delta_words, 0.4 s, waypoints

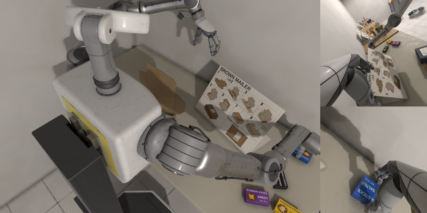R 702 1015 615, 0 100 -1, 68 0 74, 68, tips 12 13 134, 25 110 136, 6 85 136, -11 85 131. L 210 638 987, 0 100 0, -75 0 66, 104, tips 9 10 133, 25 -112 135, 6 -113 136, -12 -113 132. Base. Camera 1890, -1 73 68, 100 1 0

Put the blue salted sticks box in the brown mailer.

R right 0 close 24t501520497i499488503m500493498r500507500 L right 0t500499500i500500501r500500500 B500500500
